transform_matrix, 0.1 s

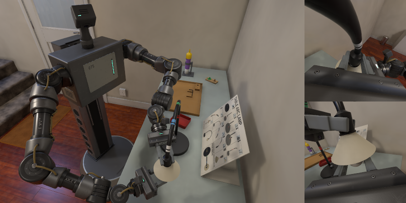R 682 -183 180, 46 89 0, 89 -46 0, 44. L 682 -186 266, 71 -63 -31, -67 -74 -4, 32. Base. Camera 857 -533 863, -46 64 -62, 81 59 0
right matrix: -0.004 0.890 0.457 0.682 0.000 -0.457 0.890 -0.183 1.000 0.004 0.002 0.180; gripper: 0.044
left matrix: 0.204 -0.674 0.710 0.682 -0.232 -0.738 -0.633 -0.186 0.951 -0.036 -0.307 0.266; gripper: 0.032
base: 0.000 0.000 0.000

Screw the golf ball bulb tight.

right matrix: 0.004 0.983 0.181 0.682 -0.005 -0.181 0.983 -0.183 1.000 -0.004 0.004 0.180; gripper: 0.042
left matrix: 0.213 -0.674 0.707 0.682 -0.239 -0.738 -0.631 -0.186 0.947 -0.034 -0.319 0.265; gripper: 0.000
base: 0.000 0.000 -0.001
